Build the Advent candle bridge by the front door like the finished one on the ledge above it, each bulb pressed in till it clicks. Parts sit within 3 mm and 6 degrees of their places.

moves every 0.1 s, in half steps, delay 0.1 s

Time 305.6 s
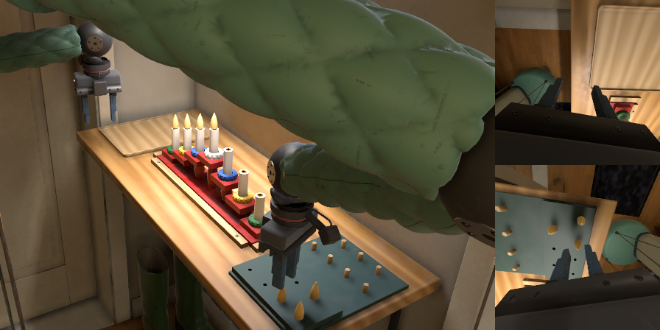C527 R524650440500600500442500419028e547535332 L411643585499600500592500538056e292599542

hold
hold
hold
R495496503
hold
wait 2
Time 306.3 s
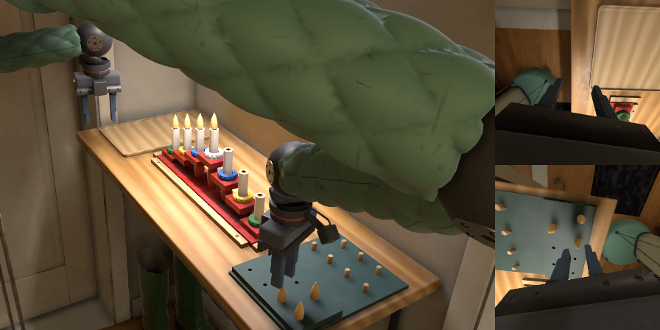C527 R524650440500600500442500419028e547535332 L411643585499600500592500538056e292599542

R498518497
R498538497e502520520
R497540499
R498532501
R496524500
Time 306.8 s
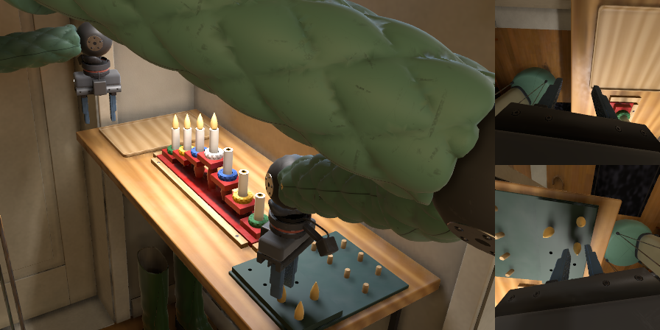C527 R524657440500600500442500419028e547539334 L411643585499600500592500538056e292599542

R497514499
hold
hold
R497496499500500500472
hold
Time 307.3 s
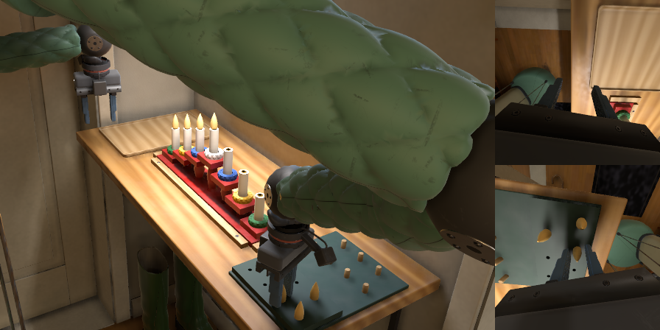C527 R524661440500600500442500419028e547540335 L411643585499600500592500538056e292599542

hold
hold
R498494501
R497486499
R497474499
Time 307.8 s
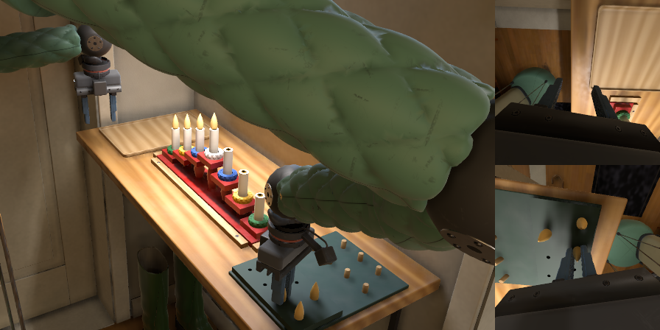C527 R524660440500600500442500419014e547539335 L411643585499600500592500538056e292599542

R497462499
R497454502
R490452522
R484452544
R477454564
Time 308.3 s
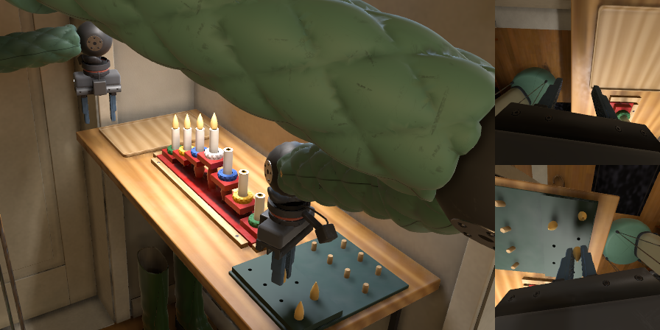C527 R522649445500600500442500419014e548537335 L411643585499600500592500538056e292599542

R472454576
R471454586
R468456592e517534582
R466458593
R464458599
